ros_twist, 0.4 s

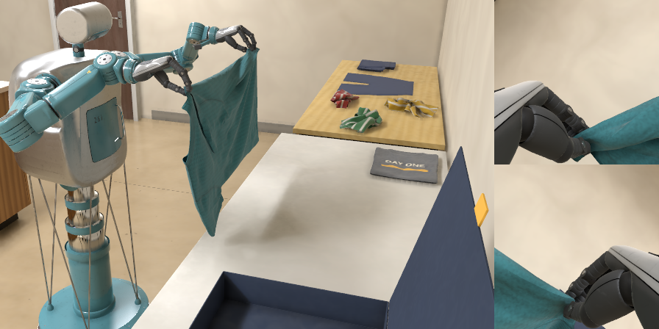R 579 -302 535, 79 0 -62, 62 0 79, 0, tips 11 37 124, 21 51 125, 4 54 128. L 575 304 536, 79 0 -62, -62 0 -79, 2, tips 11 -36 125, 22 -51 126, 5 -55 127. Base. Camera 1126 -1567 890, -26 88 -39, 96 29 1

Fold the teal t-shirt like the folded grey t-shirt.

right_twist: {linear: {x: -0.079, y: -0.012, z: -0.036}, angular: {x: 0.00, y: 0.35, z: 0.00}}
right_gripper: {position: 0.000}
right_thumb: {thumb_x: 0.000, thumb_y: 0.000, thumb_z: 0.000}
right_index: {index_x: 0.000, index_y: 0.000, index_z: 0.000}
right_middle: {middle_x: 0.000, middle_y: 0.000, middle_z: 0.000}
left_twist: {linear: {x: -0.073, y: 0.007, z: -0.037}, angular: {x: 0.00, y: 0.33, z: 0.00}}
left_gripper: {position: 0.000}
left_thumb: {thumb_x: 0.000, thumb_y: 0.000, thumb_z: 0.000}
left_index: {index_x: 0.000, index_y: 0.000, index_z: 0.000}
left_middle: {middle_x: 0.000, middle_y: 0.000, middle_z: 0.000}
cmd_vel: {linear: {x: 0.000, y: 0.000}, angular: {z: 0.000}}
